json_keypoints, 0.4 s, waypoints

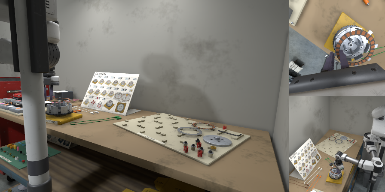R 495 297 123, -1 0 -100, 75 -66 -1, 18. Base. Camera -174 -592 299, 90 42 -14, 43 -90 4
{"arm": {"points": [495.9, 297.2, 242.6, 480.8, 310.0, 122.8, 509.1, 285.0, 122.5]}, "base": [0.0, 0.0, 0.000]}

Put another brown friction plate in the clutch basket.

{"arm": {"points": [494.6, 298.5, 237.2, 483.7, 307.5, 117.2, 505.9, 288.2, 117.3]}, "base": [0.1, 0.0, 0.000]}
